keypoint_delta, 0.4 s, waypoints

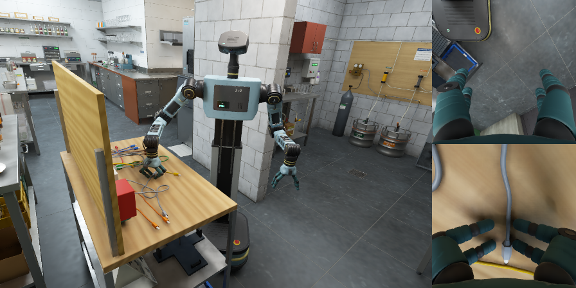R -309 695 1117, 0 100 -3, -98 0 19, 24, tips 19 -20 109, 19 20 109, -19 21 109, -19 -20 109. L 428 705 1122, 0 100 0, 100 0 -6, 112, tips 19 66 131, 19 -66 131, -19 -66 131, -19 66 131. Base. Camera 1540, 2 39 92, 100 -5 0

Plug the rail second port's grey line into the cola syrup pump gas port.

R498500490496499504505499503t500500500i500500500m500499500r500500500 L500500500500500499500501501t500500500r500500500 B500500500
